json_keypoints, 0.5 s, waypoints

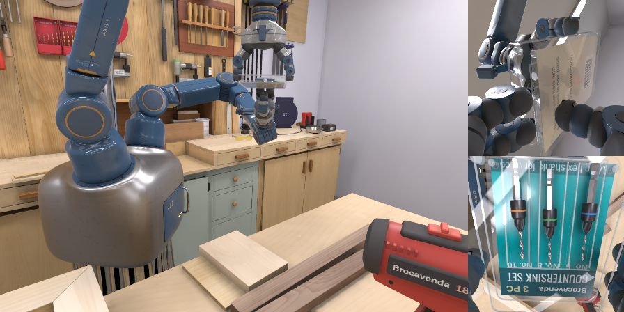R 438 -60 434, 1 1 -100, 100 -4 1, 106, tips 0 -62 116, 14 67 117, -16 67 116. L 444 24 391, -2 -73 69, -2 -69 -73, 16, tips 0 19 106, 15 -19 107, -16 -20 107. Camera 456 -774 403, -11 96 -25, 99 12 2
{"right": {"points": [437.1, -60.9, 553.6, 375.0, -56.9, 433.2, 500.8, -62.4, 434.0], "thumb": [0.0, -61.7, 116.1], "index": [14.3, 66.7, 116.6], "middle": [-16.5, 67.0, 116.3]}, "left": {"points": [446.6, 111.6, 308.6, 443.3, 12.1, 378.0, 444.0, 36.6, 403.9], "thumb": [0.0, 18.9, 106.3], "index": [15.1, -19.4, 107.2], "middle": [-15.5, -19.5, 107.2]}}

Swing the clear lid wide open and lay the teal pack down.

{"right": {"points": [435.9, -72.5, 558.7, 382.2, -55.7, 439.0, 493.1, -59.8, 440.2], "thumb": [0.0, -40.3, 117.8], "index": [17.1, 51.5, 119.8], "middle": [-13.4, 50.3, 119.6]}, "left": {"points": [446.7, 121.9, 321.7, 442.5, 18.4, 385.0, 443.4, 41.9, 412.9], "thumb": [0.0, 19.3, 106.6], "index": [14.8, -19.8, 108.3], "middle": [-15.5, -19.7, 108.2]}}
